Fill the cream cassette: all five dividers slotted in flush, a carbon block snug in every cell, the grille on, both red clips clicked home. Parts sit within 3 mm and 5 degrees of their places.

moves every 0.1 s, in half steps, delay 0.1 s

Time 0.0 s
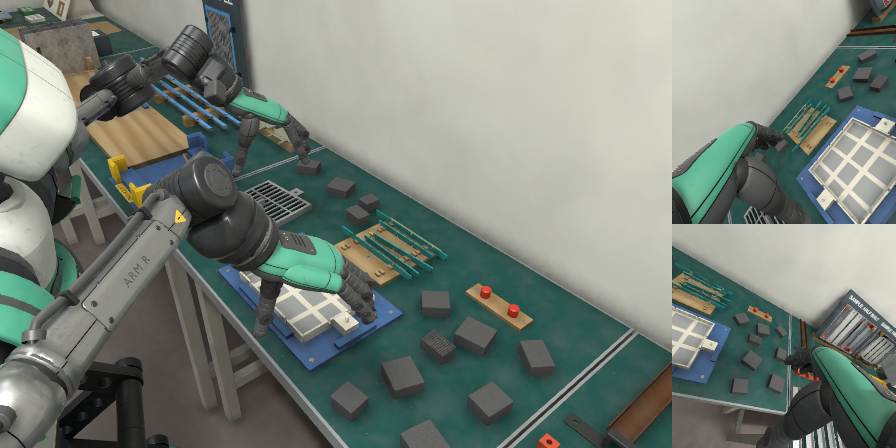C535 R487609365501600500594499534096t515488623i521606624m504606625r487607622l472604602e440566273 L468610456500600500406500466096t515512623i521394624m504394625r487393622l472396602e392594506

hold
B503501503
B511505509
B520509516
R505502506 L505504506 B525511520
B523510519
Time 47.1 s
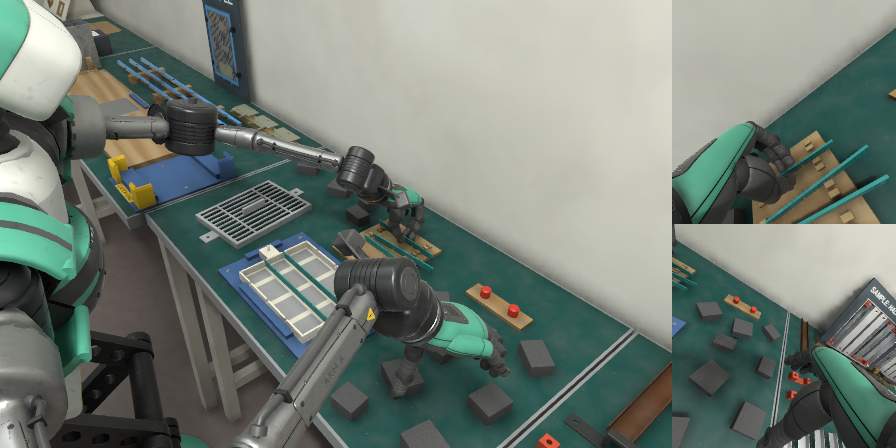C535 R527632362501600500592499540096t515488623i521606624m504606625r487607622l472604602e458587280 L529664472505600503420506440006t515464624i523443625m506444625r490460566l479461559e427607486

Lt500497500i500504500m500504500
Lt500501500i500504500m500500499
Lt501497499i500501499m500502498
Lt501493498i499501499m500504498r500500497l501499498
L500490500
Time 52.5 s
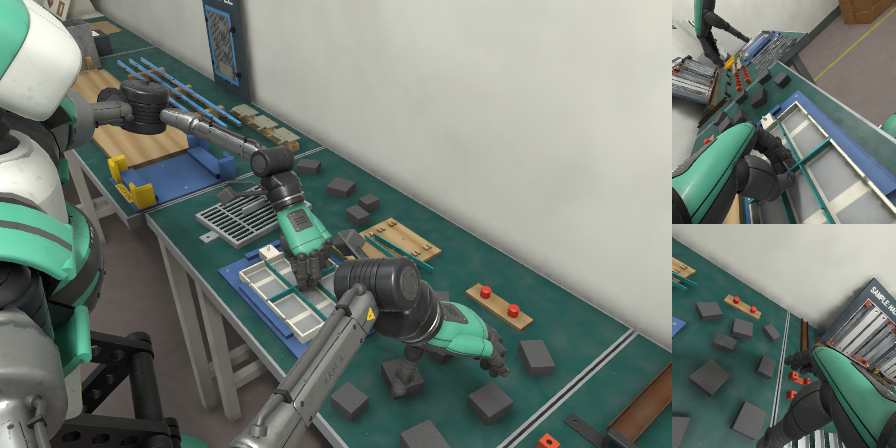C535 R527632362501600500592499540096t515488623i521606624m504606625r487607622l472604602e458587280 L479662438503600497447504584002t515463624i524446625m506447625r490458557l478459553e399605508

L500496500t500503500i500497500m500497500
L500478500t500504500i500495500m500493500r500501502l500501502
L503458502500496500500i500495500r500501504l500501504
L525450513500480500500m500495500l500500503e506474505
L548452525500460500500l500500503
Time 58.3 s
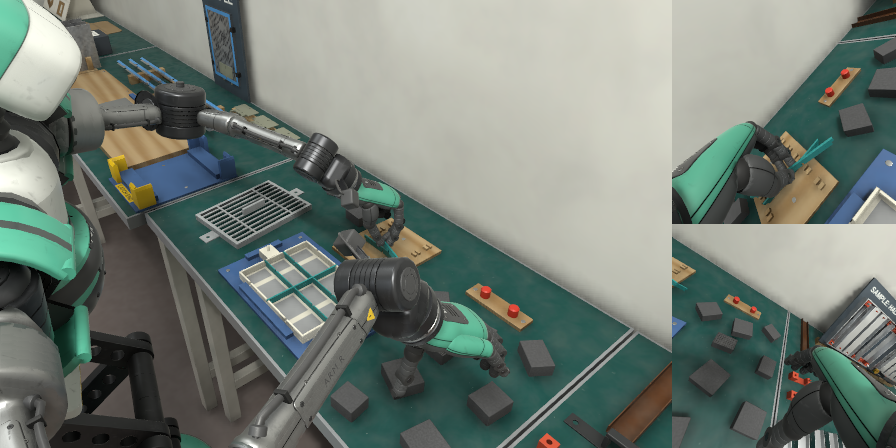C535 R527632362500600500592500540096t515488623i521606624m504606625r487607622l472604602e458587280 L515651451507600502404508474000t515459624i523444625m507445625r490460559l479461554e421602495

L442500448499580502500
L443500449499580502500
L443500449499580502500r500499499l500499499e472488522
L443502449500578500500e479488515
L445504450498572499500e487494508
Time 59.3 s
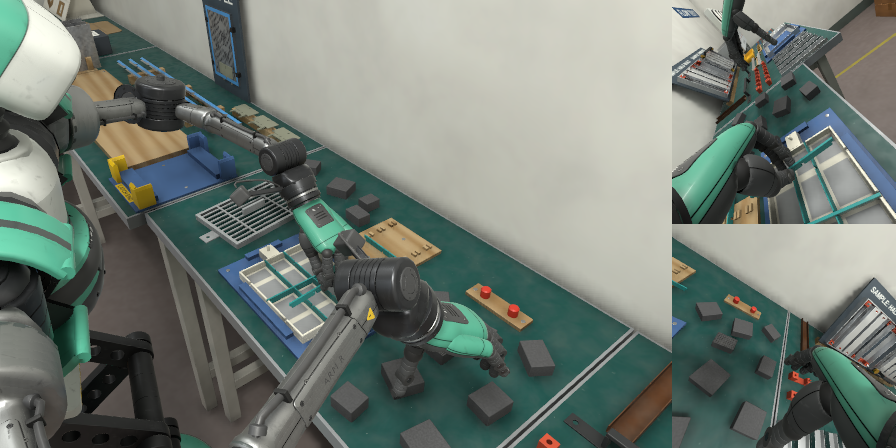C535 R527632362500600500592500540096t515488623i521606624m504606625r487607622l472604602e458587280 L489654427504600495437507577000t515459624i523444625m507445625r490458557l478459552e409602504

L497514498
hold
hold
L499504502498502496500
L498508503499504492500
hold
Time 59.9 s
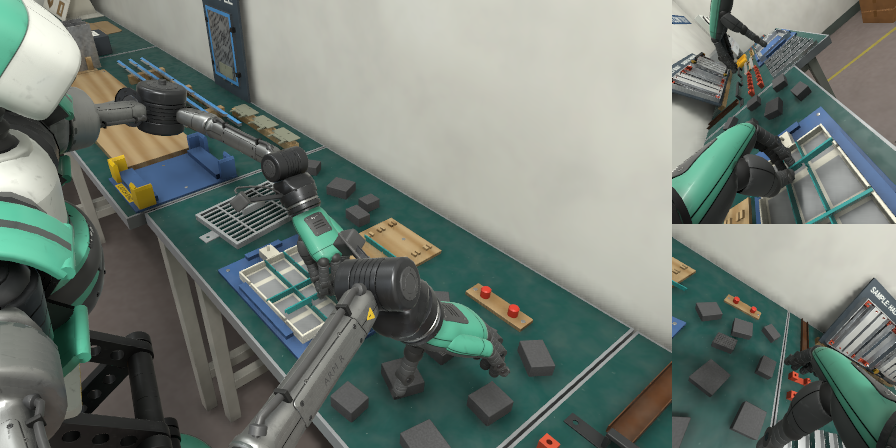C535 R527632361501600500592499540096t515488623i521606624m504606625r487607622l472604602e458587280 L488657427505600494440507580000t515459624i523444625m507445625r490458557l478459552e409604503

L499500502500500497500
hold
hold
L498500499
L498502499
L500504497500500497500
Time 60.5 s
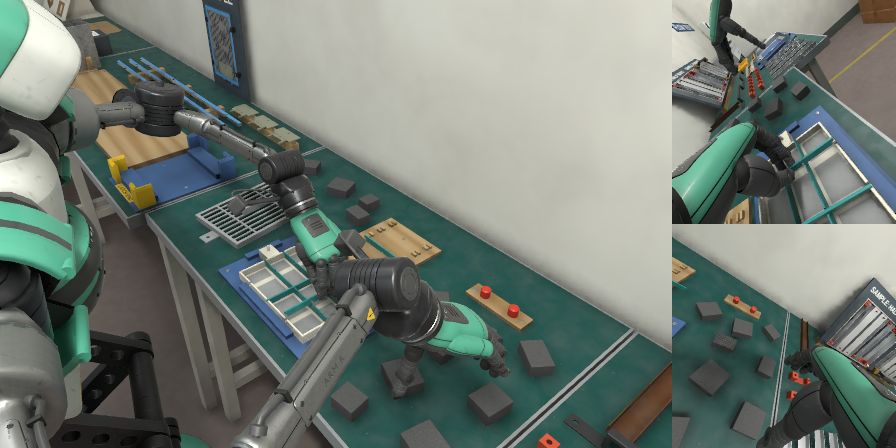C535 R527632361501600500592499540096t515488623i521606624m504606625r487607622l472604602e458587280 L488658427507600494441510580000t515459624i523444625m507445625r490458557l478459552e408605504

L500508497t500492498i500503500
L498510499
L500512500
L500512500
L500512500
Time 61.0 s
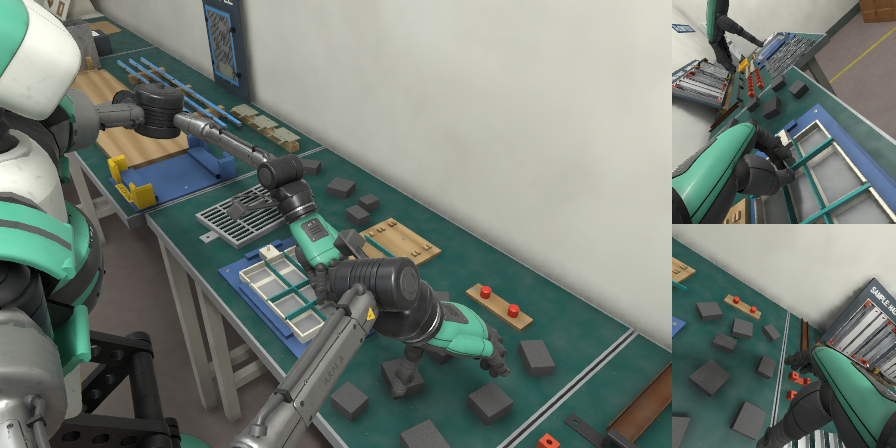C535 R527632362501600500592499540096t515488623i521606624m504606625r487607622l472604602e458587280 L488660427509599493442510580000t515459625i524444626m507445625r490458557l478459552e407606504

L500510500
hold
hold
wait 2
Ri501500500r500492501l500499501
Ri502500500m501500500r500462496l502480507
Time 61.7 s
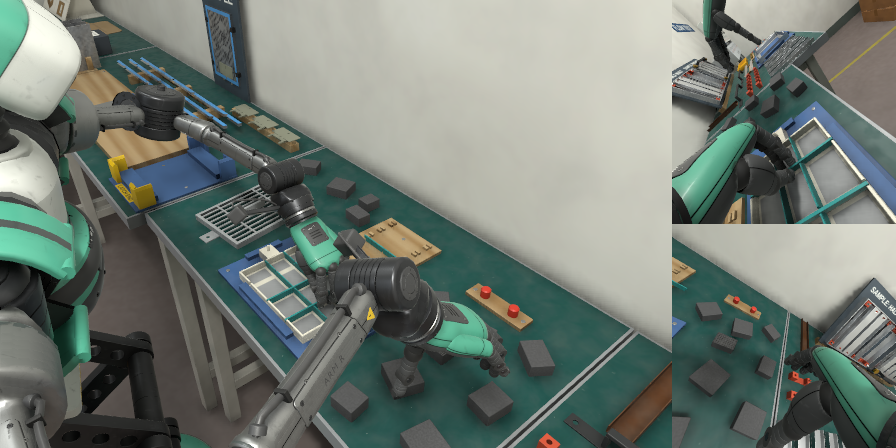C535 R527632362501600500592499540096t515488623i521606624m504606625r487607622l472604602e458587280 L488662427509599493442510580000t515459625i524444626m507445625r490458557l478459552e407607503

Rm502500500r502437471l505448499
Ri502500500m502500500r502445450l507437472
Rr502471450l505456452
Rr501494471l502485459
Rl500500480
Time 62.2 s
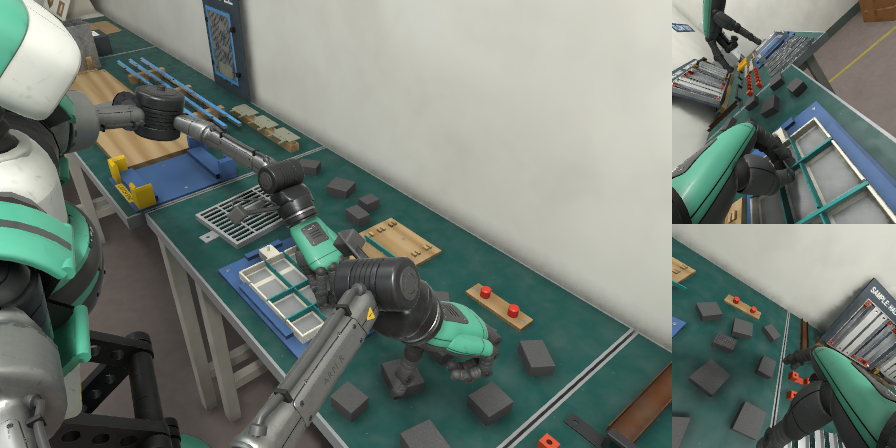C535 R527632362501600500592499540096t515488623i524605624m506606625r489540572l479537571e458587280 L488662427509599493442510580000t515459625i524444626m507445625r490458557l478459552e407607503

Rr501501497
R508506503t500505501i500492501m500494500l501500498 Lt501496498i499502499m500502499
R519516511500498500500t500511501i500486501m500489500r500500499 Lt500499500i500501500m500501500
R535532520500494500500t500511501i500486501m500488500 Lt500501500i500499500m500499500
R550544527501492498500t500513500i500489500m500488500 Lt500501500i500498500m500498500
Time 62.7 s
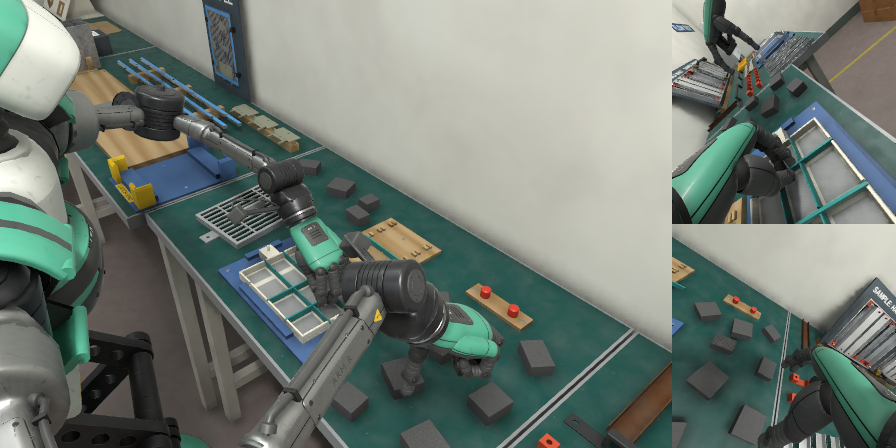C535 R530634363500600500591500541086t515495624i524595626m506599625r490540566l479539560e459587281 L488662427509599493442510580001t515460625i524444626m507445625r490458557l478459552e407607503

R561552532501490498500t500511500i500496500m500489500 Lt500502500i500497500m500497500
R566556536501488498500t500506500i500496500m500495500 Lt500503500i500497500m500497500
R561556535501486498500i500500499m501500500 L499490502t500508500i500495500m500494500r500501502l500501502
R555552530502490497500t500510500i500495500m500497500r500500499l500500499 L499470502m500496500r501503503l500501504
R541544522501494496500t500502500i500499500m500498500r500501500l500501500 L510454510500492500500t500505499m500498500r500501506l500501503
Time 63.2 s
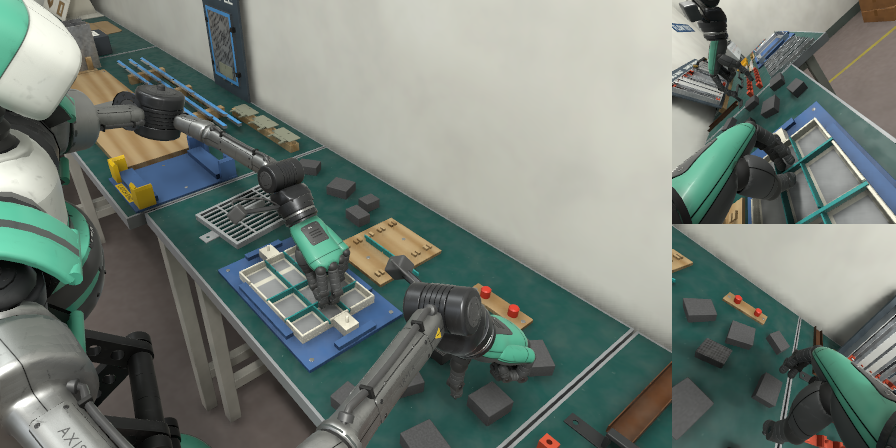C535 R545648371500600501587499550066t515506624i524587625m506589625r490540566l479539560e470592291 L488661427509599493442510580011t515465625i524440626m507439625r490459558l478459553e407607503

R523538512500496497500t500509500i500495501m500495500r500500499l500500499 L525450523502476501500i500500499e504472508
R511526505t500496500i500501500m500499500r500500501l500500501 L539462538500456503500r500500503l500500502e502472507
R503514502 L547474547500440503500r500500502
R502502501501500498500m500501500 L551486549500430503500r500500502
L549494545499426502500r500500502l501500502
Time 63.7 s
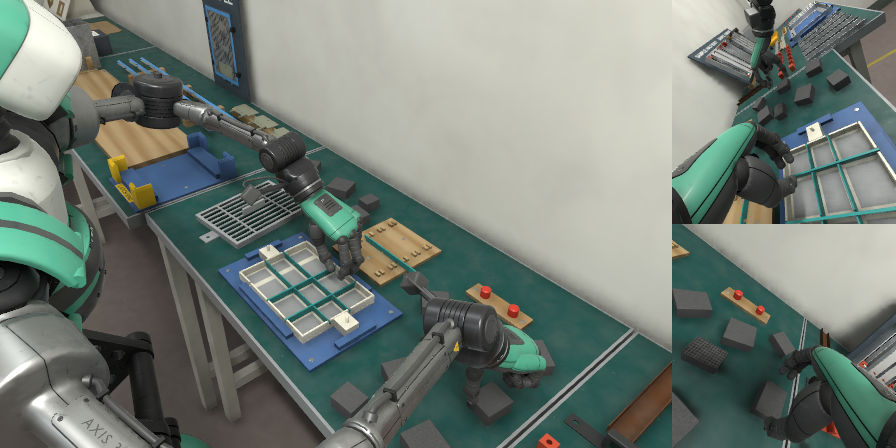C535 R550655374502600501586498552061t515509624i524585625m506585625r490540566l478539560e474596296 L497652435508600497418509557015t515468624i524439625m507438625r490460564l478460557e408601505

L547498544500426500500r500500502
L547500544500426500500
Rl500500499 L547500544502426501500l500500501
L547502544499426502500l500501501
L545502543499428502500e545504466
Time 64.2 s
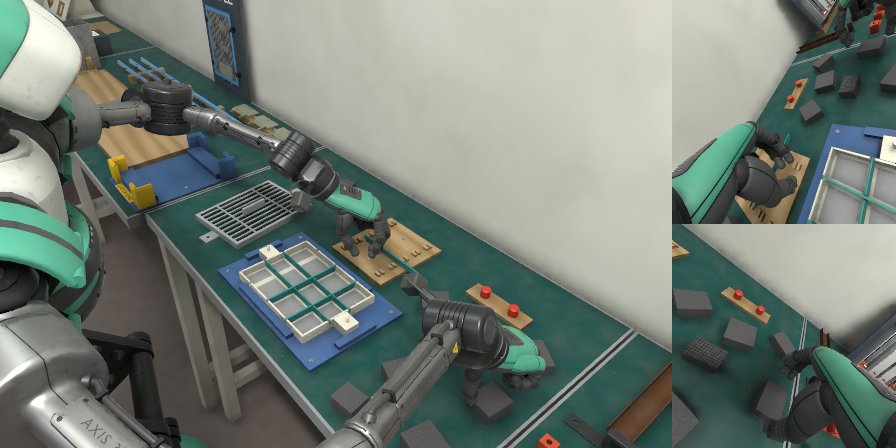C535 R550655374502600501586498552063t515508624i524586625m506585625r490540567l478539560e473596296 L508651447508600501400508497015t515468624i524439625m507438625r490460566l478460559e413603501

L545504543499434502500e546500464
L544506542502442501500e543500462
L541510539500450500500
L532518531500462500500
L520530520500476500500
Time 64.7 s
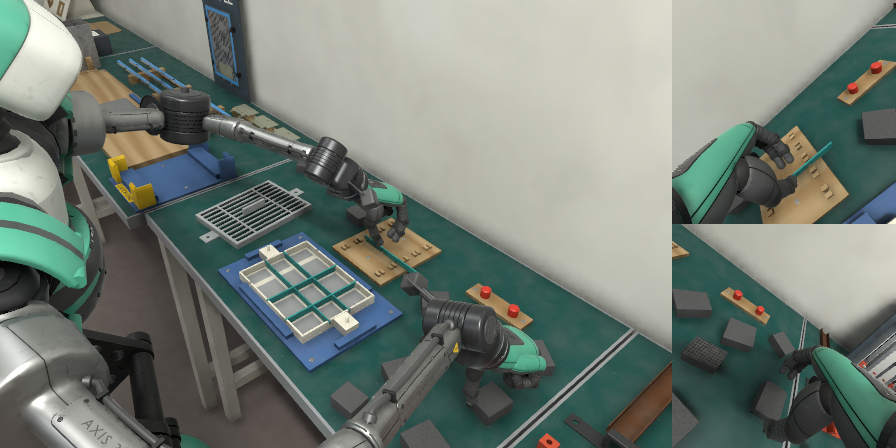C535 R550655374502600501586498552063t515508624i524586625m506585625r490540567l478539559e473596296 L519653458506600503415506447015t515468624i524439625m507438625r490460566l478461559e423604492

L509528509500488500500
L503514502
hold
hold
hold
L499510502
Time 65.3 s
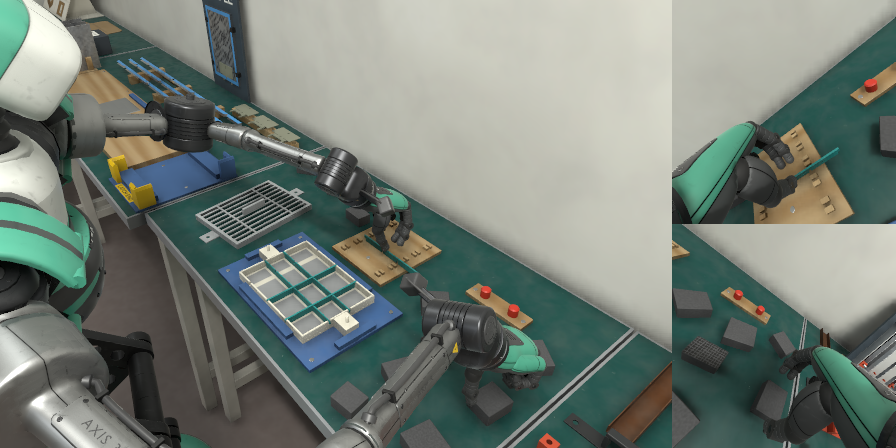C535 R550655374502600501586498552063t515508624i524586625m506585625r490540567l478539559e473596296 L521657459505600504420506441015t515468624i524439625m507438625r490460566l478461559e426606488

L499520502503498500500
L497526500
L498524499500500500500
L500518500
L500512500
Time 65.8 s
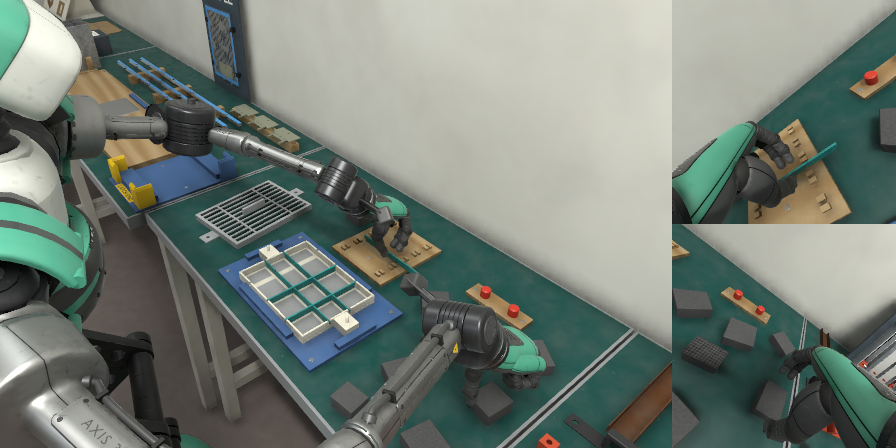C535 R550655374502600501586498552063t515508624i524586625m506585625r490540567l478539559e473596296 L521662459505600505420507441015t515468624i524439625m507438625r490460566l478461559e426608488

hold
hold
hold
Lt500498500i500501500m500503500
Lt500496500i500503500m500505500
hold
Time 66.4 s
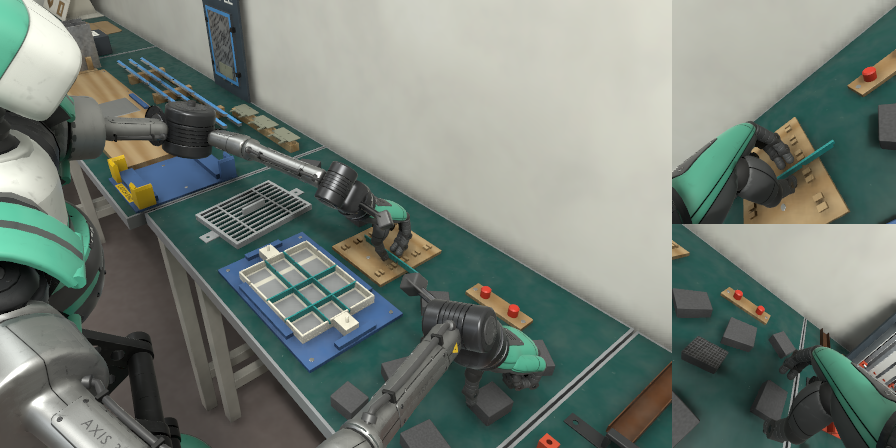C535 R550655374502600501586498552063t515508624i524586625m506585625r490540567l478539559e473596296 L521663459505600504420507441013t515468624i524439625m507440625r490460566l478461559e425609487

Lt500496500i500503500m500505500
Lt500496500i500503500m500505500
Li500503500m500505500
Lt500496500i500503500m500504500
Lt500496500i500503501
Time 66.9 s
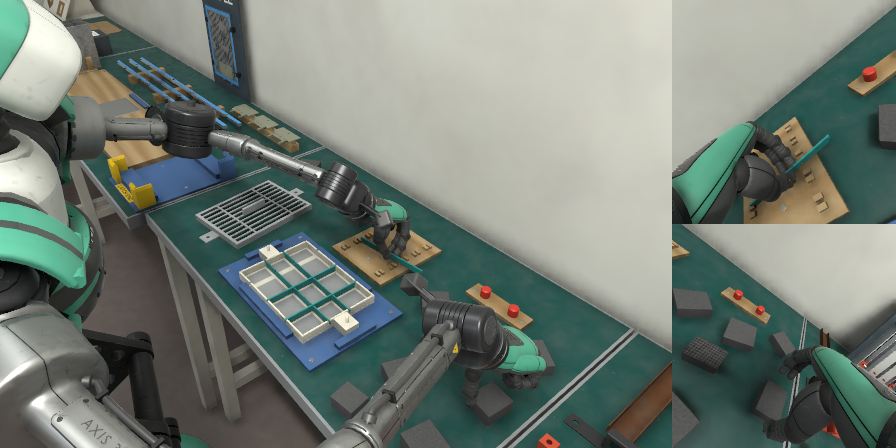C535 R550655374502600501586498552063t515508624i524586625m506585625r490540567l478539559e473596296 L521663459505600504420507441002t515462624i524444625m507447625r490460566l478461559e425609488

Lt500501500i500504501m499500500
Lt500497499i499500500m499503499
Lt500493497i499502498m499505498r500499498l501499498
Lt500491497r500500497
L500496500i499503498l501500497
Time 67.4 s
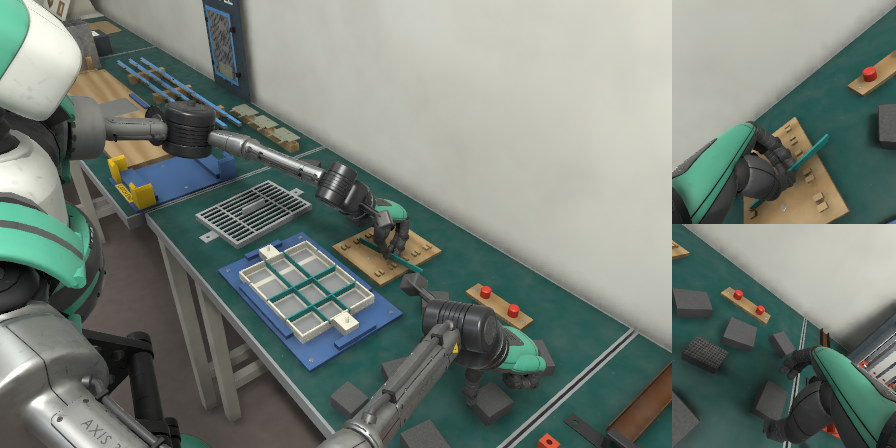C535 R550655374502600501586498552063t515508624i524586625m506585625r490540567l478539559e473596296 L521663459505600504420507441000t515462624i524445625m506449626r490460565l479461558e425609488

L500482500r500500497l500500498
L497464498500502500500t500493498r500500497l500500498
L481448496500512500500r500500497l500500498e486474527
L460442493500526500500
L435454490500546500500m500505498r500499497l500499498
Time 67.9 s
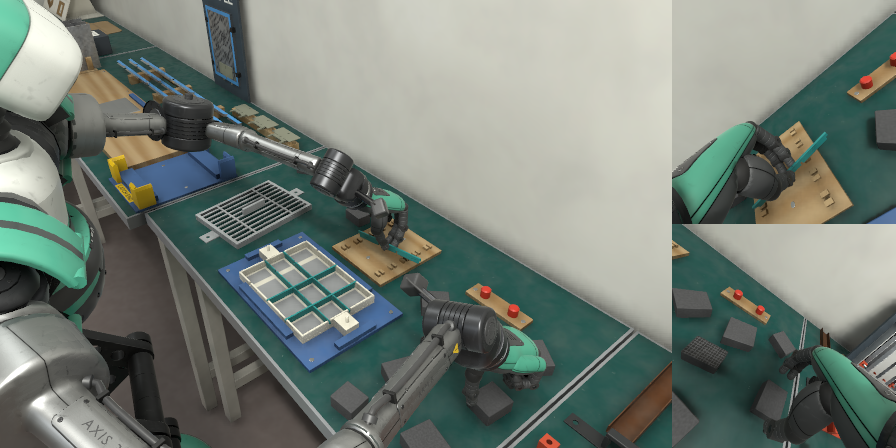C535 R550655373502600501586498552063t515508624i524586625m506585625r490540567l478539559e473596296 L519656459506600504417507445000t515461624i523445625m506448626r490460561l479460555e425606490

L421472487500564500500
L413488486500574500500
L416496486499576502500r500499499l500499499e413480558
L422500485499578502500
L426500486499578502500
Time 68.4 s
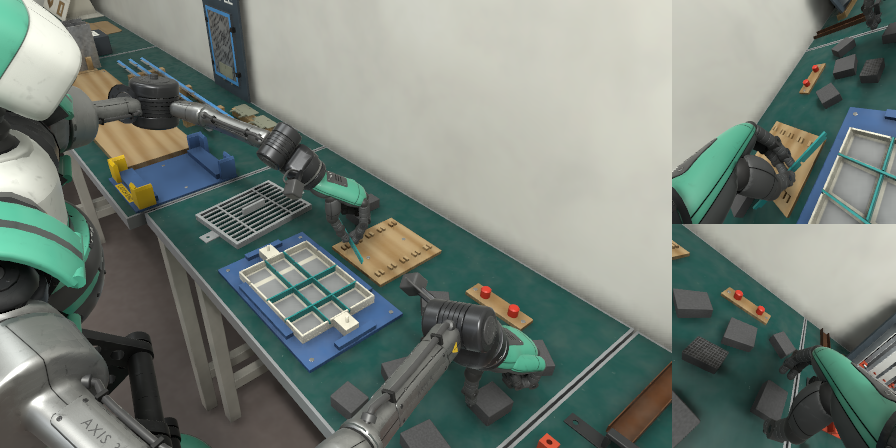C535 R550655374502600501586498552063t515508624i524586625m506585625r490540567l478539559e473596296 L499651455507600501400507498000t515461624i523445625m507449626r490459558l478459553e406602505

L423500486499578502500
L423502486499576502500
L426504486497572500500
L429506488497564500500
L435512487499554502500
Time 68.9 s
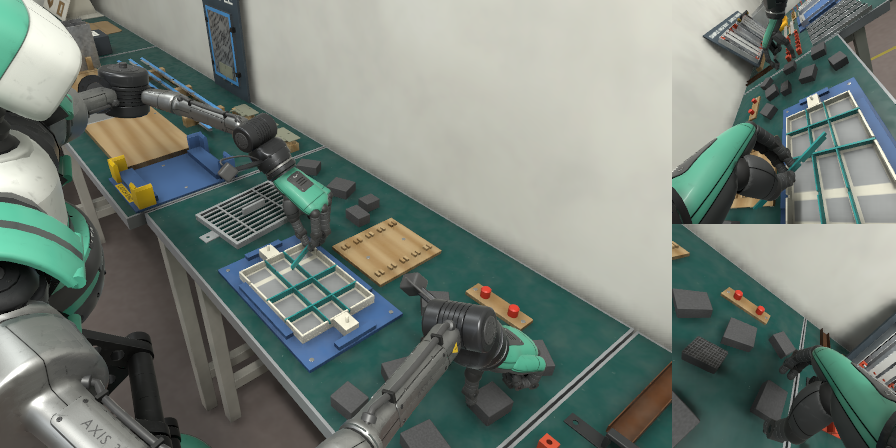C535 R550655374502600501586498552063t515508624i524586625m506585625r490540567l478539559e473596296 L481651452505600497419506559000t515461624i523445625m507449626r490458558l478459553e389598512

L444518489499544502500
L460526493499530502500
L480528497499518502500
L493520500
L498508499
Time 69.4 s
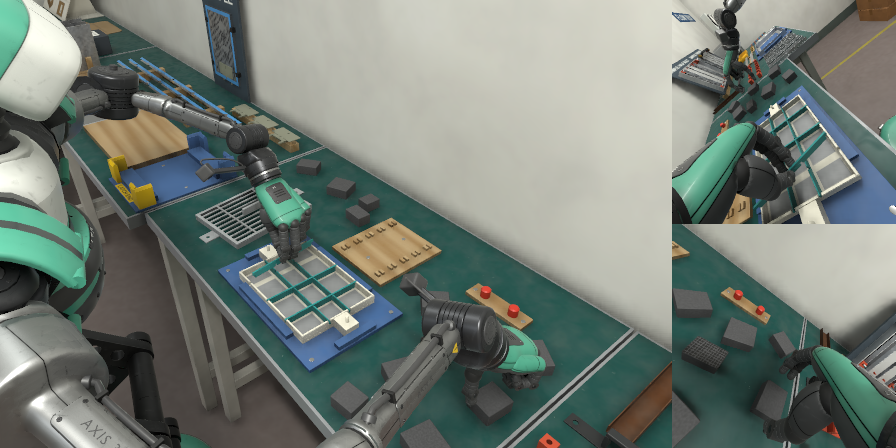C535 R550655374502600501586498552063t515508624i524586625m506585625r490540567l478539559e473596296 L470656450504600495439506579000t515461624i523445625m507449626r490458558l478459553e383600513

L500500500500500500500
Lt499493498i500502500m499505497r499499499
hold
L500500500501502498500e502492501
L498502499502508497500
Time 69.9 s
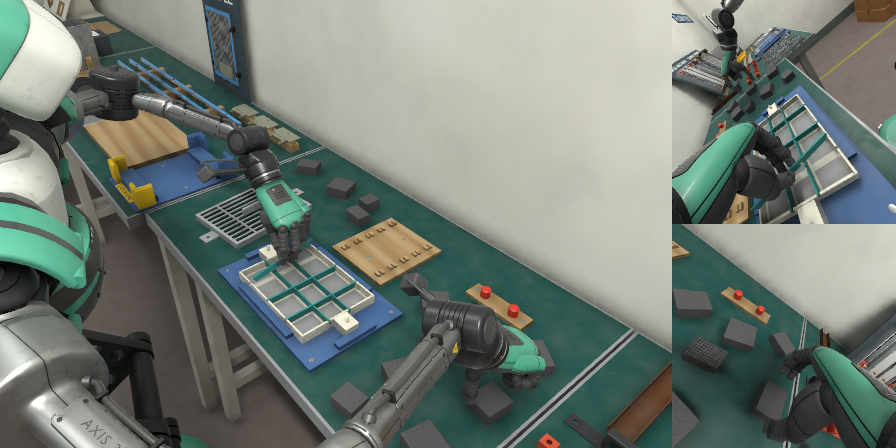C535 R550655374502600501586498552063t515508624i524586625m506585625r490540567l478539559e473596296 L470657450504600495440506579000t515461624i523445625m506449625r490458557l478459553e384600513

L498502499504512495500
L498504499504514495500
L500502500504512495500
L498502499504512495500
L498502499503512492500
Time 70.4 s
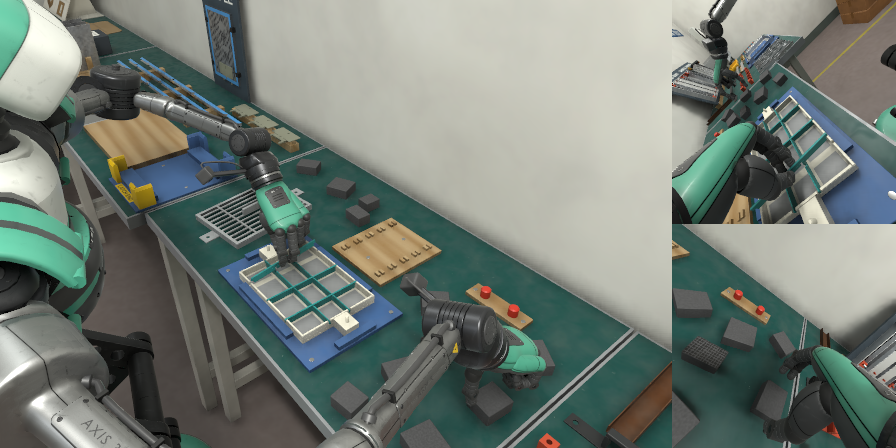C535 R550655374502600501586498552063t515508624i524586625m506585625r490540567l478539559e473596296 L470658450507600497448506585000t515461624i524445625m506449625r489458557l478458553e384600513

L498502499503514492500
L500502500504512495500
hold
hold
hold
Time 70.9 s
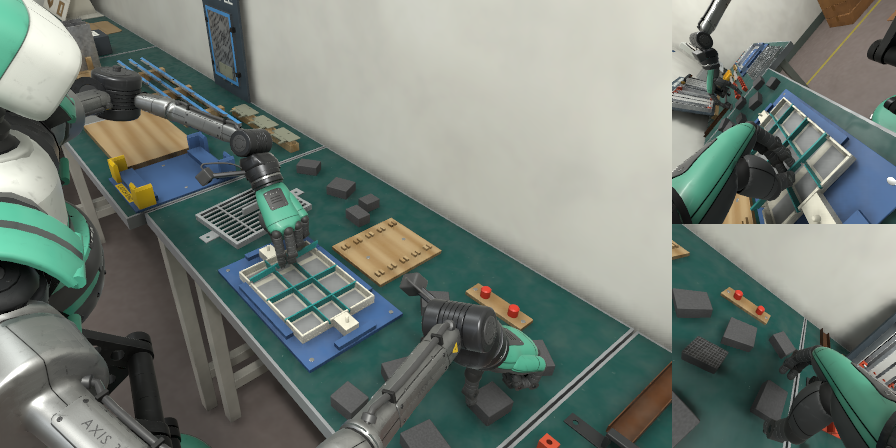C535 R550655374502600501586498552063t515508624i524586625m506585625r490540567l478539559e473596296 L470658450511599499456506590000t515461624i524445625m506449625r489458557l478458553e385600513

L498498499498500503500
L498498499495502506500
L500500500493502510500
L502500501495502511500
hold
hold
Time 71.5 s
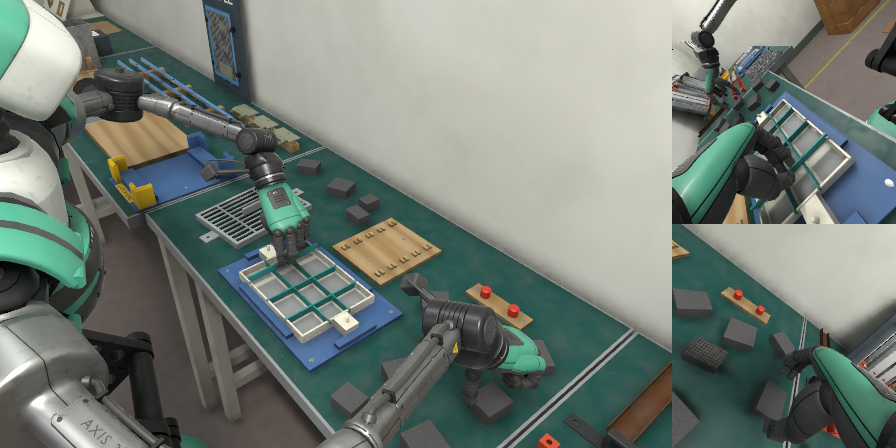C535 R550655374502600501586498552063t515508624i524586625m506585625r490540567l478539559e473596296 L470658450505600495457507590000t515461624i524445625m506449625r489458557l478458553e386601513

hold
R498502499
R500506497 L500502500
R501510496
R502510497 L500504500500502500500
R501510498 L500506500i499503499m500504498
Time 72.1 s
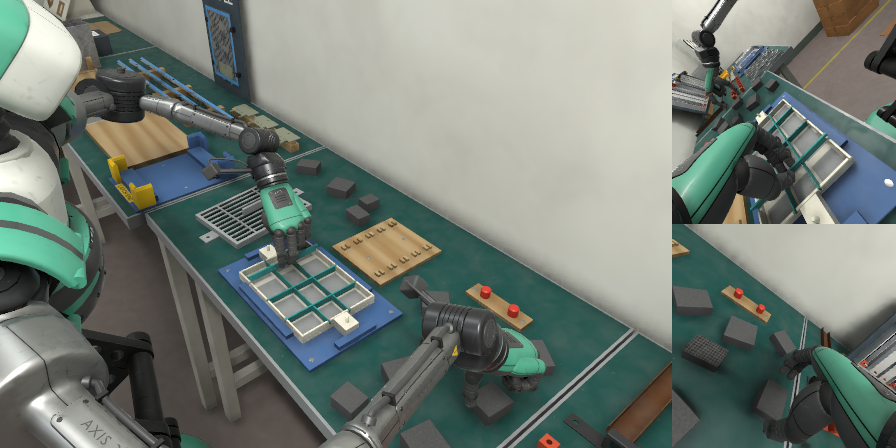C535 R550656373502600501586498552063t515508624i524586625m506585625r490540567l478539559e473596296 L470659450504600495457506590000t515461624i524445625m506449625r489458557l478458553e387601513

R500510500 L500508500
R500510500 L500510500
R500512500 L500510500
R500512500 L499510502
R498512499 L499510502
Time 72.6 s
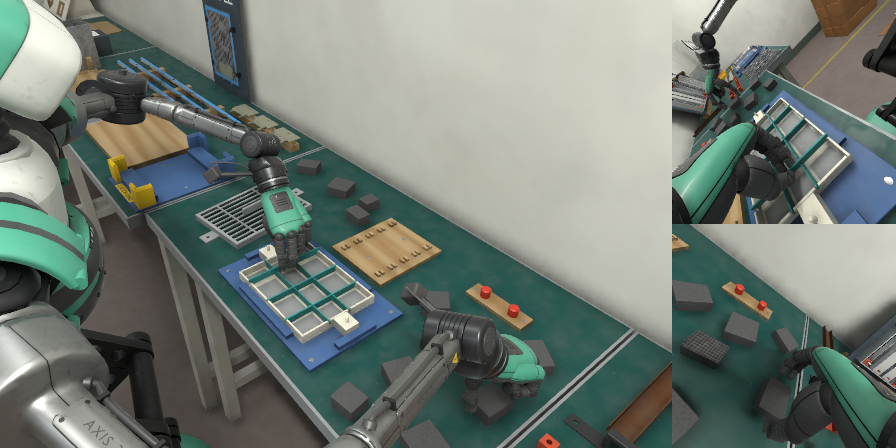C535 R550659373502600501586498552063t515508624i524586625m506585625r490540567l478539559e473597296 L470661450504600495457506590000t515461624i523445625m506449625r489458557l478458553e387602512

R500508500 L499508502
L500504500
hold
hold
hold
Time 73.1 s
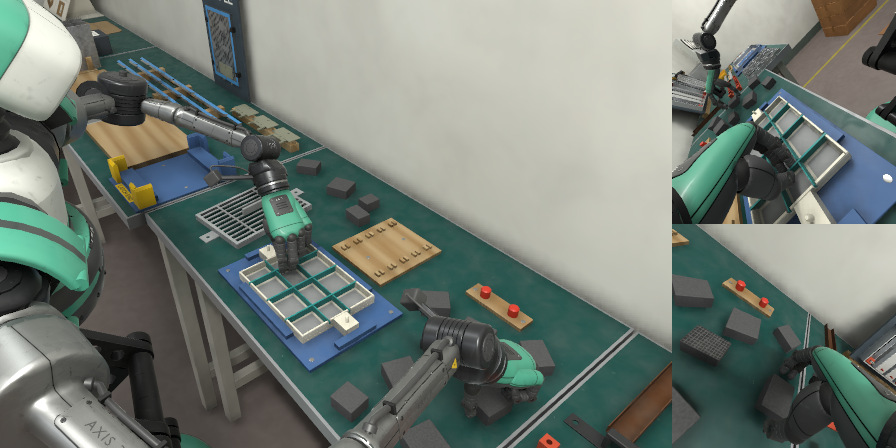C535 R550661373502600501586498552063t515508624i524586625m506585625r490540567l478539559e474598297 L470662450504600495457506590000t515461624i523445625m506449625r489458557l478458553e387602512

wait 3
Rt500505500i500495500m500495500 Lt499497499i500502499m500502499
R500498500 Lt500499500i500501500m500501500
Rt500505500i500495500m500495500 Lt500501500i500499500m500499500
Rt500504500i500495500m500495500 Lt500502500i500498500m500498500
Rt500504500i500495500m500495500 Lt500502500i500497500m500497500
Rt500504500i500495500m500495500 Lt500503500i500497500m500497500
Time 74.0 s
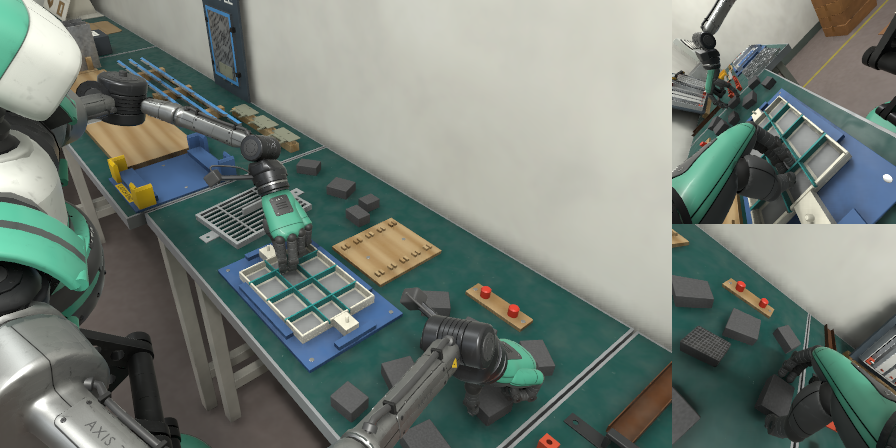C535 R550660373502600501586498552050t515513624i524579625m506579625r490540567l478539559e474598297 L470662450504600495457506590003t515463625i523444625m507447626r489458557l478458553e387602512

Rt500504500i500495500m500495500 Lt500505500i500495500m500491500r500502502l500500502
Rt499500500i500499500m500499500 Lt500503500r501502504
Rt500505499i500499499m500498499r500500499 Lt500502500r501502504l501503504
Rt501510499i499497500m500497499r500500497l501501498 Lr500500506l500501503
Rt501513498i499495499m500495498 Lr500500504
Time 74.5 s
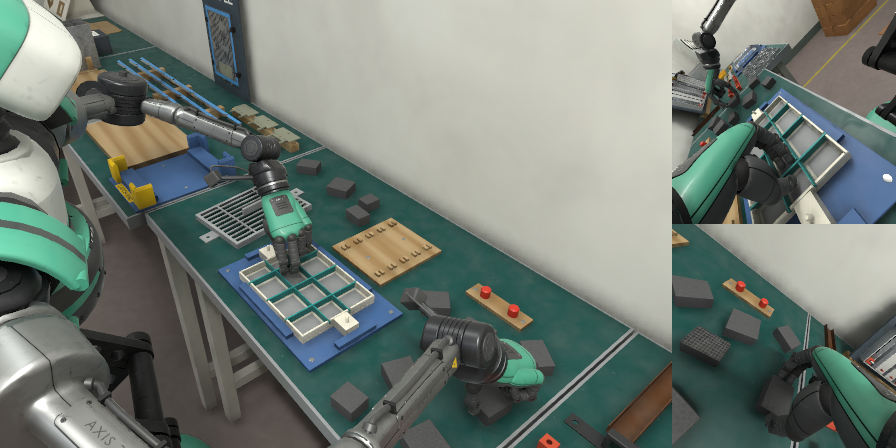C535 R550660373502600501586498552046t515515624i524576625m506576625r490540566l478539559e474598297 L470662450504600495457506590014t515467625i523438625m507438626r490460561l478460556e387602512

Rt501511499r500500497l501501497 Lr500499503l500500502
R497490500t501512499i500493499m500493499r500500497 L500488500r500500502
R497472500r500500497l500500498 L500468500
R492454507r500500497l500500498e501480496 L511450515500498500500l501500501
R483446520r500500497l500500498 L532446541500496500500
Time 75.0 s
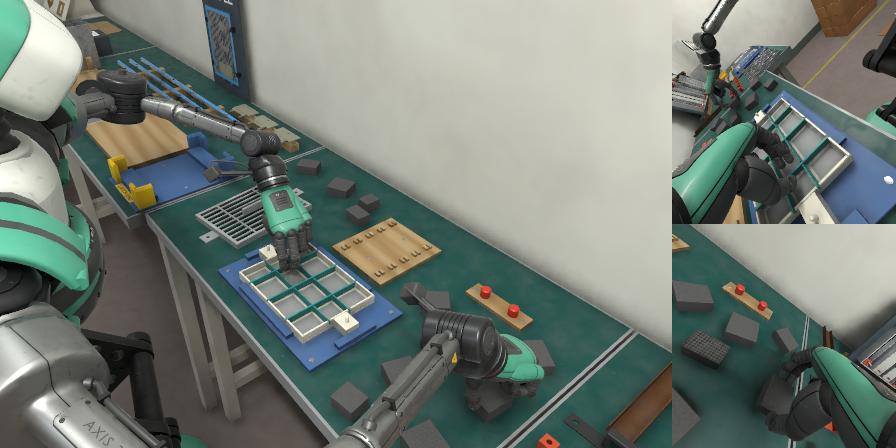C535 R550657373502600501586497552044t515516625i524575625m506575626r490540561l479540556e473597296 L470659450504600495457506590015t515468625i523438625m507438626r490460566l478461558e387602512

R464452543 L554460569502494501500l500500501e521482498
R441470568499498502500r500501497l500501498 L572476587502492501500
R426486585500494500500 L582490602503490502500
R418496592500494500500 L585496604503488502500
R417498593500494500500r500501498l500501498 L585496601503488502500
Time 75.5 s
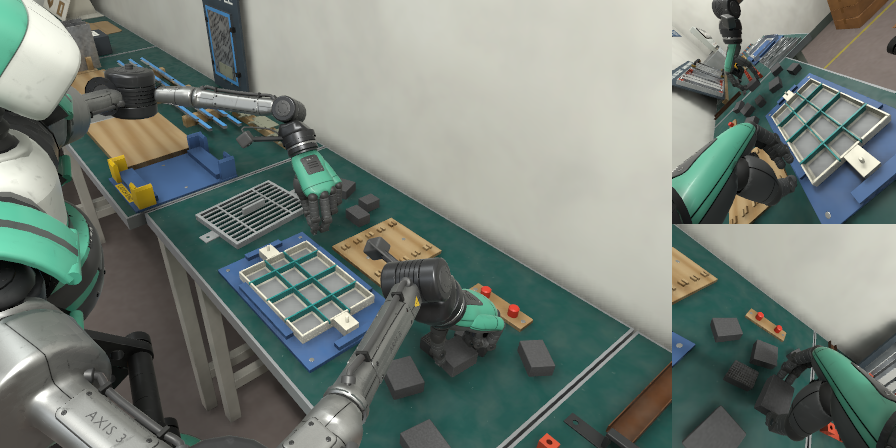C535 R537649388502600501584497554044t515516625i524575625m506575626r490541558l478541553e475594298 L486651470503600497451504587015t515468625i523438625m507438626r490460566l478461559e393599511

R416498595500492500500 L581498596503488502500e566496474
R417500593500492500500e530508554 L571502586503490502500e566492471
R418500592499494502500r499502499e530506561 L562508575503492500500e564496467
R424498588500494500500e527506564 L546516556503496500500
R427500583502494501500 L527526534503496500500
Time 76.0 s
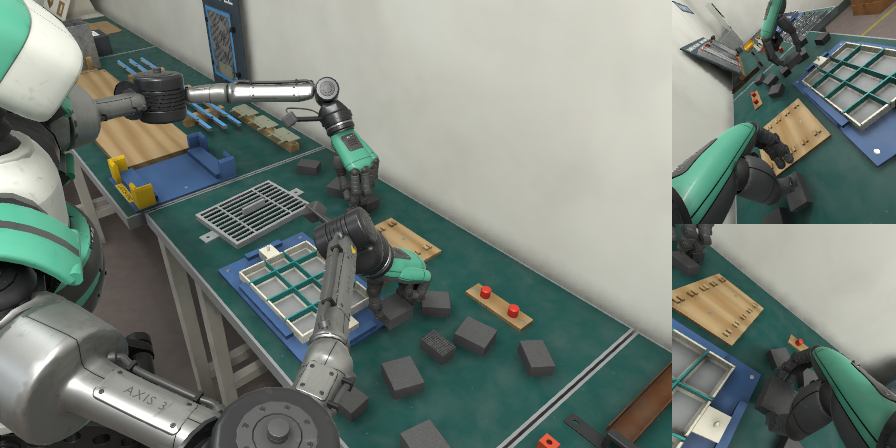C535 R516649412502600501581498558044t515516625i524575625m506575626r490542556l478542551e482597310 L504652492501600498444502583015t515468625i523438625m507438626r490460566l478461559e410599504

R437504570502496501500 L511526515
R445504559500496500500 L504516505
R461510543
R474518528
R488518513
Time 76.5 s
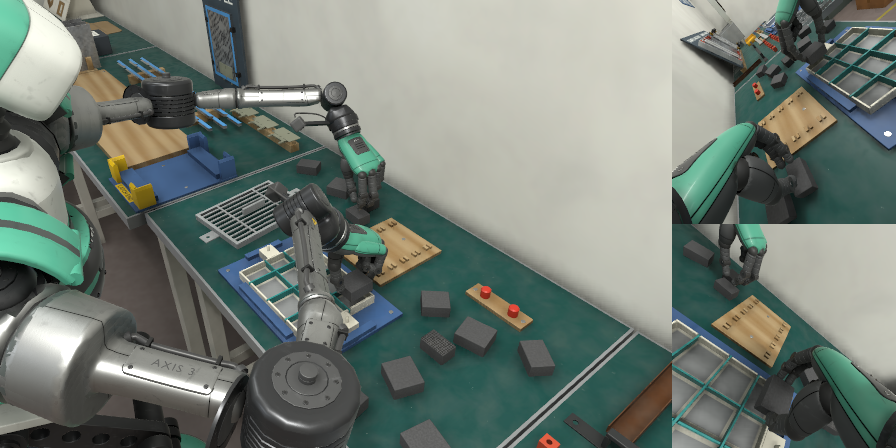C535 R503651427502600501579497561044t515516625i524575625m506575626r490543556l478542551e486600325 L506657495501600499443501582015t515468625i523438625m507438626r490460566l478461559e415600501

hold
hold
hold
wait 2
R500500500 Lt500505500i500495500m500495500
Lt500511500i500489500m500490500
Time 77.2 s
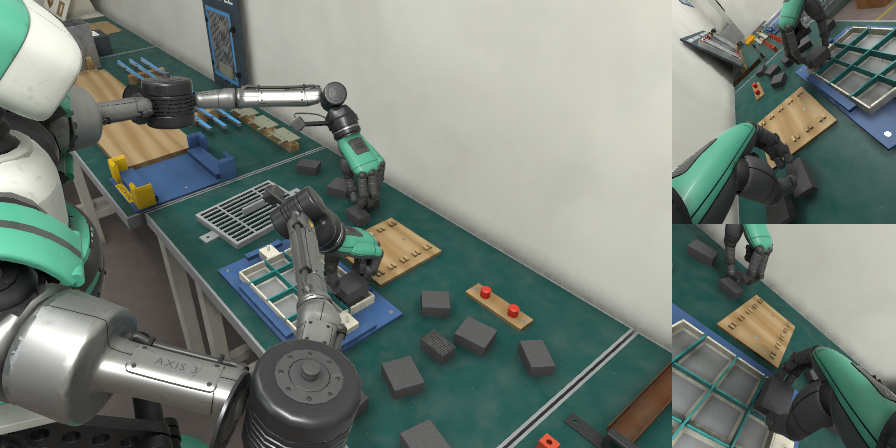C535 R502652428502600501579497561044t515516625i524575625m506575626r490543556l478542551e486602327 L506657495501600499443501582015t515468625i523438625m507438626r490460566l478461559e414600501

L500498500t500516500i500485500m500485500
R500500500 Lt500518500i500483500m500483500
Lt500515500i500485500m500485500
hold
R502500501
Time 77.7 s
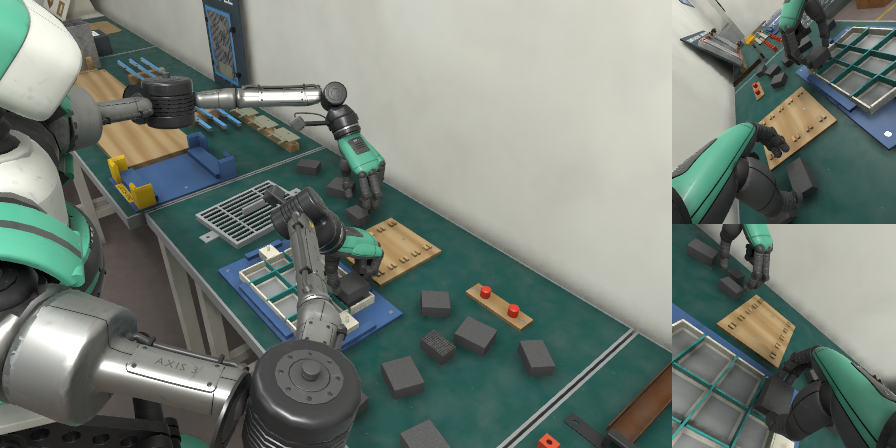C535 R502653428502600501579497561044t515516625i524575625m506575626r490543556l478542551e486602327 L506657495501600499443501582058t515489625i523416625m507417626r490460566l478461559e414600501

R502500501500498500500
R502502501
R501502498
R500502500 L500502500
R500502500 L500506500
